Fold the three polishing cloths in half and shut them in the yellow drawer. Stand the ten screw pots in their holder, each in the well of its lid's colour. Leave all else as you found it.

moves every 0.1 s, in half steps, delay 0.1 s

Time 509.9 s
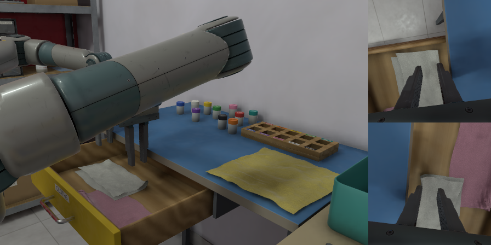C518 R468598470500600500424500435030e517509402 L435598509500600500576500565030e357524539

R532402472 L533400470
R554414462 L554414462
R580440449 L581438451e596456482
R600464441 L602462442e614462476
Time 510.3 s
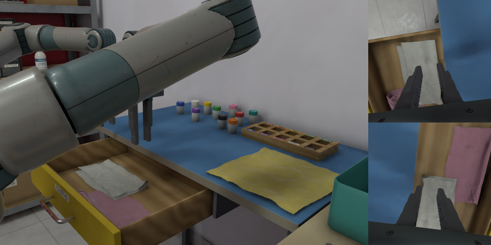C518 R473583466500600500424500435030e519502395 L440583505500600500576500565030e362517538

R611480437e546504408 L611480437
R614486437e542506407 L614488437
R614486437 L614488437
R612488435 L611488437
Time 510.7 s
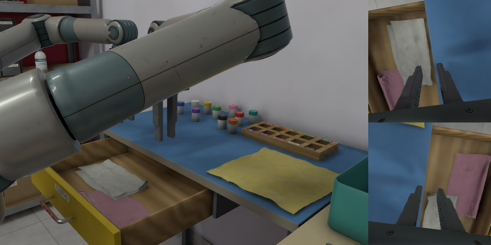C518 R494578455499600500424500435030e529502375 L461578493499600500576501565030e389511531

R614488437 L612488435
R614490437e526516417 L612488435
R613490438e520514420 L614490437
R613488438e517514425 L613488438
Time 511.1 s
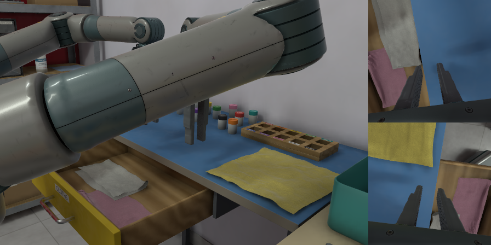C518 R514576444499600500424499435030e534505359 L481576482499600500576501565030e409510521

R613490438e514518431 L613492438
R613494441500500497504e512520439 L613494441500500497504
R609498443e510520448 L610498444
R604502449500500497510e508520457 L605502447500500497509
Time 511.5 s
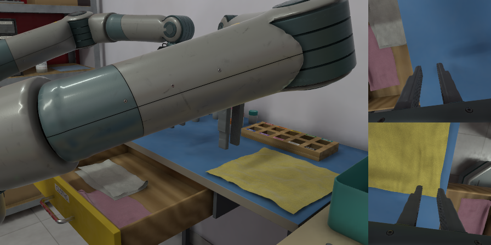C518 R532575434499600500424500435030e536507349 L499575473499600500576501565031e423510511

R601504452e507520464 L601506452
R598506455498500499515e506522474 L598508455501500498505
R597510457e506520481 L597510457
R596512458500500500506 L597512457503502497506
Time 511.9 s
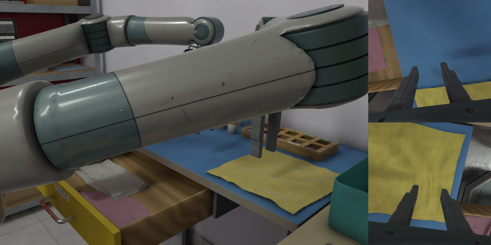C518 R550576425500600500424500435045e537511341 L517576464499600499576501565045e439512496

R593514458 L593514458
R590512459500502497503 L590514461501500496503
R577510465 L577510468500500497500
R562508474 L563508475
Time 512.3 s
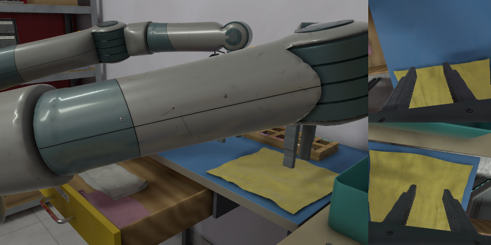C518 R569579417499600500424499435054e538515338 L536579455499600500576501565054e454518470

R540502484 L537504484
hold
hold
L496498505
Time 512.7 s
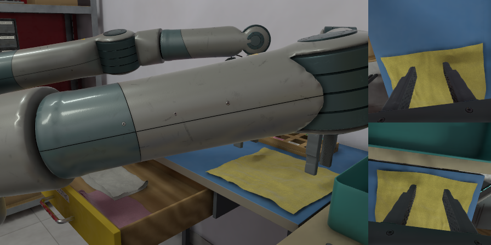C518 R576580414500600500424500435054e538516338 L543580452499600499576501565054e458521460

hold
hold
hold
hold
